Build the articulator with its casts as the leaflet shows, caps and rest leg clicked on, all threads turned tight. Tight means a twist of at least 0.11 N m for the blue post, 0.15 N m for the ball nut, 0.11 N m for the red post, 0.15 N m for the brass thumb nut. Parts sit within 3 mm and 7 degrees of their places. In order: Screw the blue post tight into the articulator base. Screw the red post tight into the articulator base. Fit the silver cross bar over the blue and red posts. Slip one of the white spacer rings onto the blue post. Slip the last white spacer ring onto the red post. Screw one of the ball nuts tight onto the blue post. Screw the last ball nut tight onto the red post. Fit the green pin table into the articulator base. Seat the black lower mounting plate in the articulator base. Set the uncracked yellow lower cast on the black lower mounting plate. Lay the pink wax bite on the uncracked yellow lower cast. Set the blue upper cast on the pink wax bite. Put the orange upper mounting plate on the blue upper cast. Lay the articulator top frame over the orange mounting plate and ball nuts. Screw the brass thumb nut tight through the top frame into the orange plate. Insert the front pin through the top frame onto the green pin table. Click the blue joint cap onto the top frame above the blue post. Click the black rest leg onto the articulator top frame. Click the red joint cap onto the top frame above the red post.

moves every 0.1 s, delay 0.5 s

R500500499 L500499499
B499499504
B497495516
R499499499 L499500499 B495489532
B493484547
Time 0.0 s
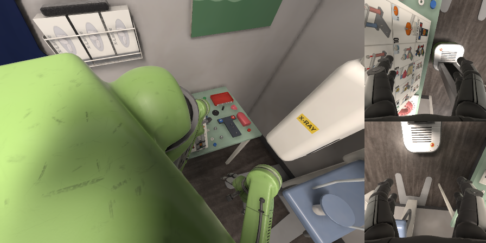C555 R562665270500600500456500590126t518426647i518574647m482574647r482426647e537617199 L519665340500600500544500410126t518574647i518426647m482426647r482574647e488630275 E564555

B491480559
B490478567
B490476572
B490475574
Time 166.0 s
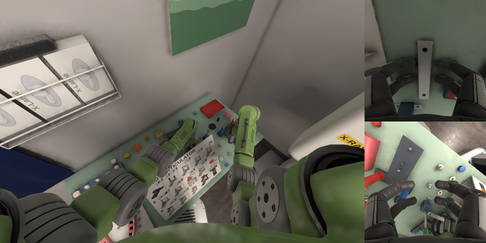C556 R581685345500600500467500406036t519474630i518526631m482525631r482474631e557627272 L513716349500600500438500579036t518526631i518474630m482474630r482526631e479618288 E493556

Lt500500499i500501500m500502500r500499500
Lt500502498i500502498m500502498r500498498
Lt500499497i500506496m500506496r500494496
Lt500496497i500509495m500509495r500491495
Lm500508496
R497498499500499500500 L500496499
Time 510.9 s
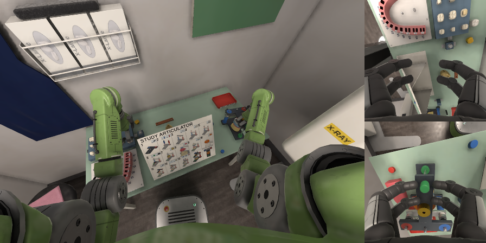C556 R602677365503600501402504479025t518481631i518522630m482518630r482481631e569619293 L435645332500600500484500599049t518532630i518468631m482468630r482532631e447605259 E493556

Ri500500502
Rm500502501
hold
Ri500500501
R500499499t500496500i500504501m500505500r500496500
R500495499t500493500i500508501m500509500r500493500
R500488499i500509501
R499476499i500504500m500503500
R494470494500503500500i500500499
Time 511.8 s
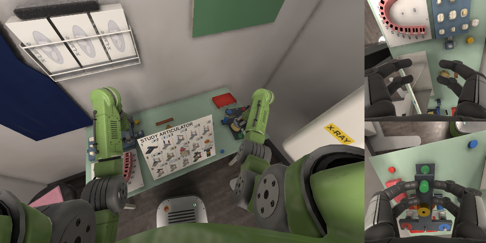C556 R602677365503600501402504479024t518481631i518521631m482520631r482481631e569619294 L435645332500600500484500599049t518532630i518468631m482468630r482532631e447605259 E493556

R479479480500512501500i500498499
R467496468500522501500
R463516463500528501500
R466531466500529501500
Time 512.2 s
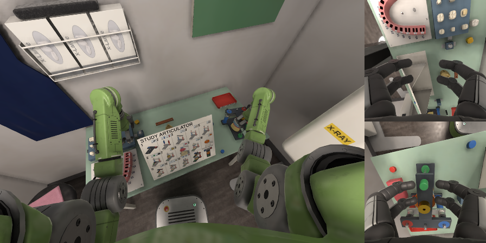C556 R602672364504600501402504479038t518474631i518528632m482527631r482475631e569618293 L435645332500600500484500599049t518532630i518468631m482468630r482532631e447605259 E493556

R471543471500529502500
R475548475500528502500
R477549477500528502500
R478546478500527501500
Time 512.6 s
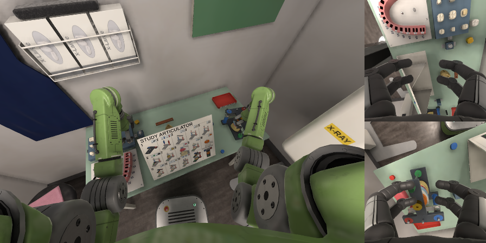C556 R591670354503600501400503506037t518474631i518527631m482527631r482474631e562621282 L435645332500600500484500599049t518532630i518468631m482468630r482532631e447605259 E493556

R481539480500523501500
R484531483500518501500
R489521489500512501500
R493512493501508500500
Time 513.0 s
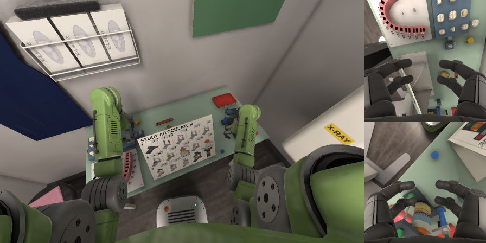C556 R580689344501600500411501546037t518474631i518527631m482527631r482474631e556628270 L435645332500600500484500599049t518532630i518468631m482468630r482532631e447605259 E493556

R497505497
R499502498500501500500
hold
R500499499
